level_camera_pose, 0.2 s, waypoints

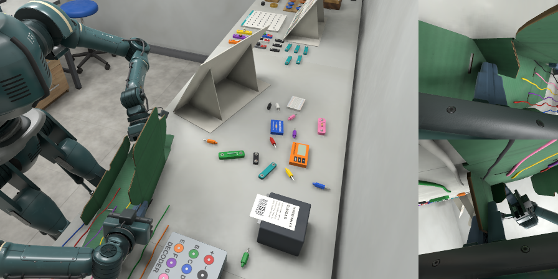R -183 710 501, 16 34 93, -98 -1 17, 2. L -188 735 694, 29 72 -63, -16 -62 -77, 0. Base. Camera 1558, 0 68 73, 100 0 0
R454678375516534593402499517002 L453684424529572437484438423000 B500500500

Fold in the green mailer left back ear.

R454679376516534593402499517001 L452683436523572434485436425000
